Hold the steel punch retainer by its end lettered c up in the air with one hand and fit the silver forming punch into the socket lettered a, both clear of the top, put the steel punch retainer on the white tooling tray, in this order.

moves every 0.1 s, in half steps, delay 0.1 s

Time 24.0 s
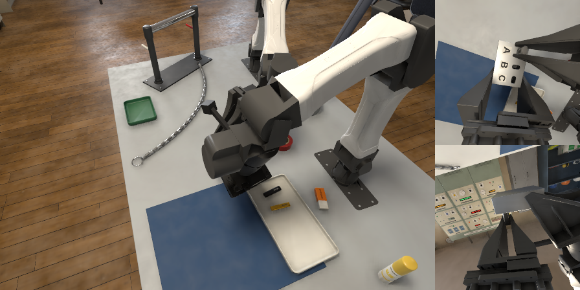C548 R496604350415513450551498414011 L501615342480593531585501553050

R499488498498500501500
hold
R501488498
R501486498
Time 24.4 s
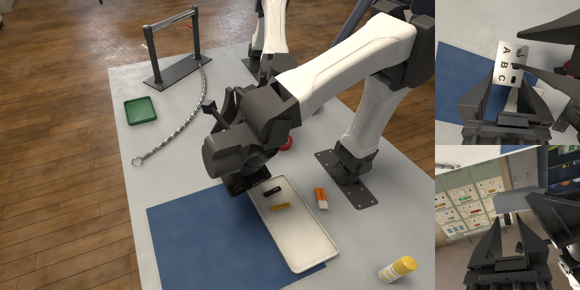C548 R496603350414513450550498414034 L501615342480593532585501553050

R510484505
R522480512
R535478521
R541480528500500500500
R536486525
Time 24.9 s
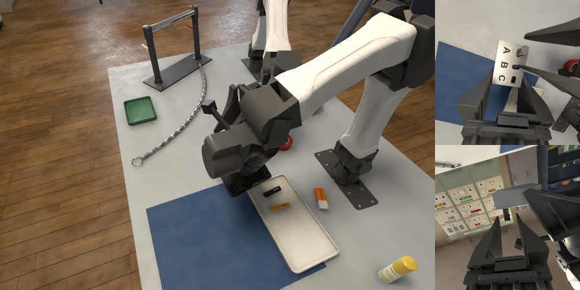C548 R499602352414512450550498414034 L501615342480593532585501553050

R527488521
R515492515
hold
hold
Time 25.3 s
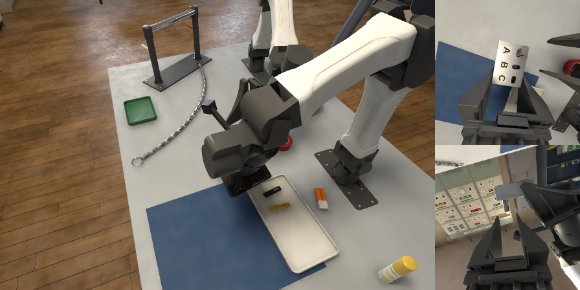C548 R504601355414512450551498414034 L501615342480593532585501553050

R498476523498492501500 L498450507515504523500
R493460541498482501500 L520460490515506523500
R495442555496472501500 L542474471516506520500
R492436559494470502500 L551484460516508518500
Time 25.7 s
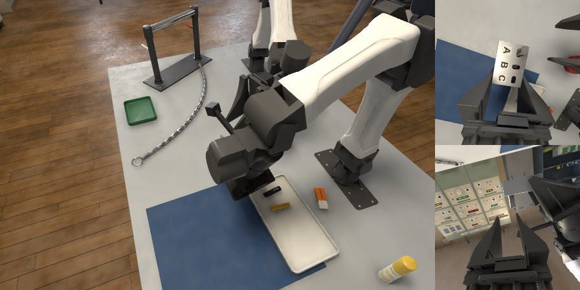C548 R504599358417513445555499417034 L504616339480593532586501552050

R493450554498474501500 L556488457518508518500
R494470545502480499500 L556490457519508515500
R496490528 L557494461520506513500
L559498460520506513500
